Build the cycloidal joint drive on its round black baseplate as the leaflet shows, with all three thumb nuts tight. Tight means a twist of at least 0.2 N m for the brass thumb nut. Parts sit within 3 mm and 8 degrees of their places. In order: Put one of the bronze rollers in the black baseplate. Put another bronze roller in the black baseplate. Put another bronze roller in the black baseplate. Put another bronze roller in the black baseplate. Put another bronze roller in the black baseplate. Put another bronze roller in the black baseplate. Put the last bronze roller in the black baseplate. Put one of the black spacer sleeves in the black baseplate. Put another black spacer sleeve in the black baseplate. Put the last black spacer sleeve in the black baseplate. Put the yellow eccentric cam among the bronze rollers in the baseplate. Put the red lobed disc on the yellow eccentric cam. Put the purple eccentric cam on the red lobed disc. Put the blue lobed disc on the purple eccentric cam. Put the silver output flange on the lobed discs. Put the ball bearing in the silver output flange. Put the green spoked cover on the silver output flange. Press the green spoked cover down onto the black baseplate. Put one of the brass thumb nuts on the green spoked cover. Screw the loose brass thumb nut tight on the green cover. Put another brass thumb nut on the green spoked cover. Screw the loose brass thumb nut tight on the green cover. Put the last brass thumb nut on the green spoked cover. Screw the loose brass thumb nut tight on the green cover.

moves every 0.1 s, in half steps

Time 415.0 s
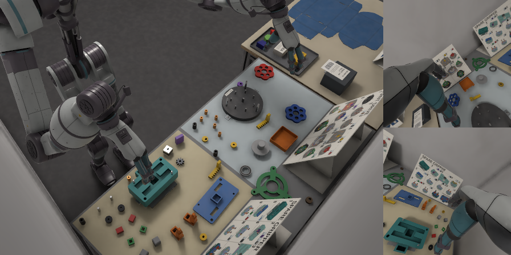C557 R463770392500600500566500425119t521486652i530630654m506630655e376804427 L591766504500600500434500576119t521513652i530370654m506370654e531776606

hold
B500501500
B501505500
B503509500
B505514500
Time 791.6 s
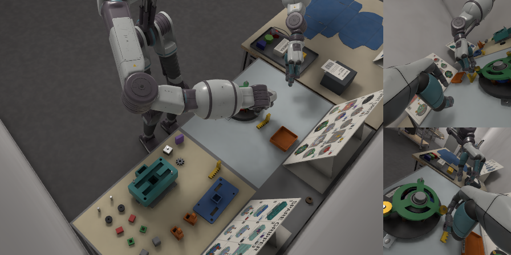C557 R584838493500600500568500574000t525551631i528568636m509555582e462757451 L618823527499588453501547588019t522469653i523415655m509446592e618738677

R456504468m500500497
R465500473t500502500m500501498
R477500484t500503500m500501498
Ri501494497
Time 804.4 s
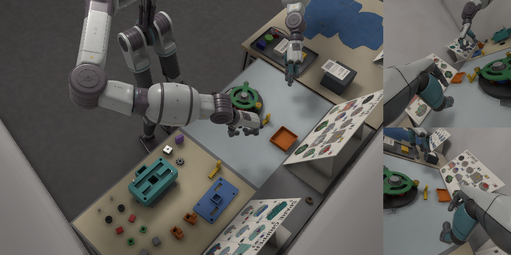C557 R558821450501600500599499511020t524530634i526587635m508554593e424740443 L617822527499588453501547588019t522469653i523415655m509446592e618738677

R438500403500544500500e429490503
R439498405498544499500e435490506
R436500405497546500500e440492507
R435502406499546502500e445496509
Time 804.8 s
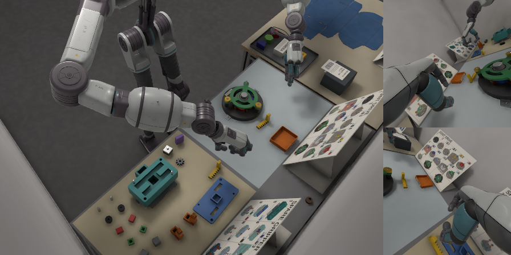C557 R545821429501600500598499479020t524530634i526587635m508554593e410738444 L617822527499588453501547588019t522469653i523415655m509446592e618738677

R436500405499544502500e451496509
R438500403497544500500e457496508
R436504405499546502500e462500508
R438500403499546502500e467500509
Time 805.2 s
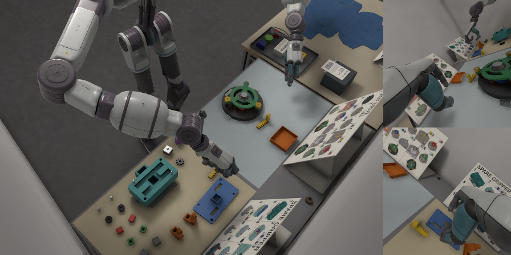C557 R533821412501600500588499452020t524530634i526587635m508554593e400737445 L617822527499588453501547588019t522469653i523415655m509446592e618738677

R439498402497546500500e472498508
R439502405497544500500e479500506
R439502405499544502500e483502504
R438500403499546502500e490502502
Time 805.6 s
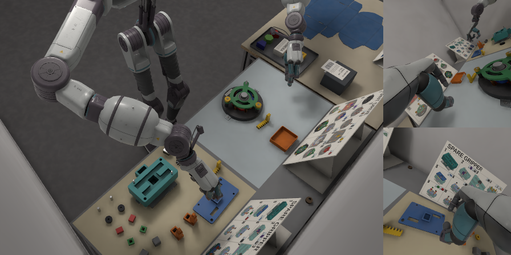C557 R519820389501600500565499424020t524530634i526587635m508554593e396737447 L617822527499588453501547588019t522469653i523415655m509446592e618738677

R438502403499546502500e496502502
R439500405497546500500e502500501
R439500405497544500500e507502498
R438504406499544502500e514504496
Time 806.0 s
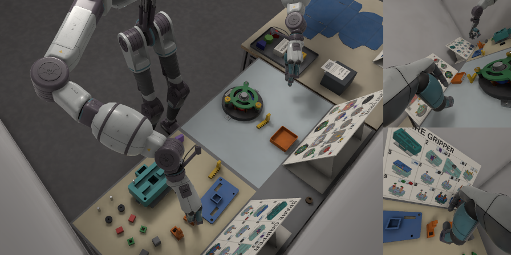C557 R507820371501600499540498408020t524530634i526587635m508554593e395737447 L617822527499588453501547588019t522469653i523415655m509446592e618737677

R438510406499546502500e524508494
R442510404499546502500e531508494
R441522406497546503500e540514492
R442538410497544503500e550522490
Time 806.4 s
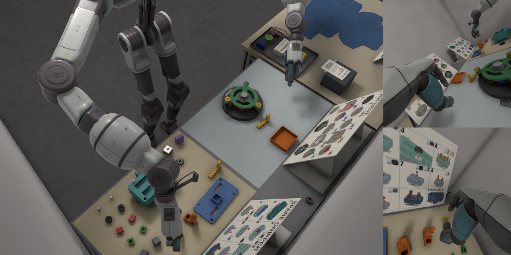C557 R492824349500600499504499400020t524530634i526587635m508554593e401739446 L617822527499588453501547588019t522469653i523415655m509446592e618738677

R452558423499544502500e559530492
R462572439499542502500e568536494
R478580464497536503500
R491576482497526503500
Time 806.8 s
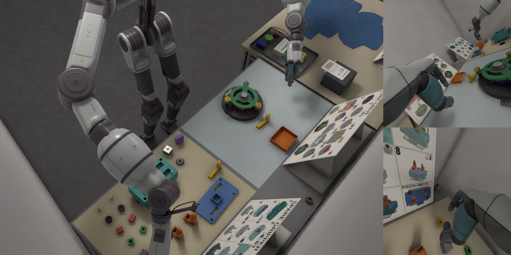C557 R485838338500600499476499403020t524530634i526587635m508554593e413746445 L617822527499588453501547588019t522469653i523415655m509446592e618737677

R498564496499514502500
R500548500499506502500
R502526501
hold
